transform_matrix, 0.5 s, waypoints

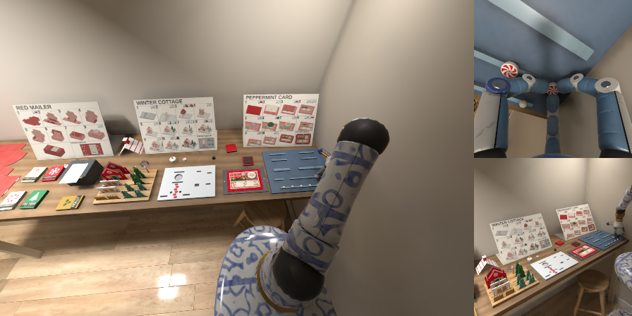R 464 -367 17, 0 -6 -100, -1 -100 6, 13, tips 0 -15 132, 13 7 132, -13 7 132. Base. Head -5 49. Camera 18 144 726, 65 -6 -76, -9 -100 0
matrix: 1.000 -0.007 0.005 0.464 -0.006 -0.998 -0.064 -0.367 0.005 0.064 -0.998 0.017; gripper: 0.013; thumb: 0.000 -0.015 0.132; index: 0.013 0.007 0.132; middle: -0.013 0.007 0.132
base: 0.000 0.000 0.000
head: -0.086 0.858

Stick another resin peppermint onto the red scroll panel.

matrix: 1.000 0.002 -0.001 0.469 0.002 -0.998 -0.065 -0.321 -0.001 0.065 -0.998 0.043; gripper: 0.000; thumb: 0.000 -0.011 0.130; index: 0.007 0.004 0.128; middle: -0.007 0.004 0.128
